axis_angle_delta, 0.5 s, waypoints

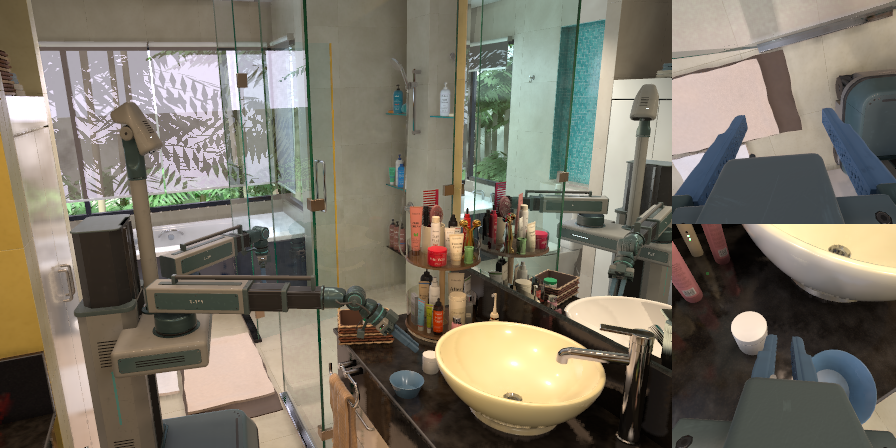R 780 -414 111, 71 -28 -65, -37 -93 0, 15. L 370 499 27, 0 0 -100, 0 -100 0, 80. Camera 278 -1733 880, 19 95 -26, 98 -21 -3

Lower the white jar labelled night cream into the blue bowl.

right position: 2.1 4.3 -2.5; rotation: 0.31 0.93 0.22 8.6; gripper: 6.9
left position: 0.0 0.0 0.0; rotation: 0.17 -0.98 -0.03 0.1
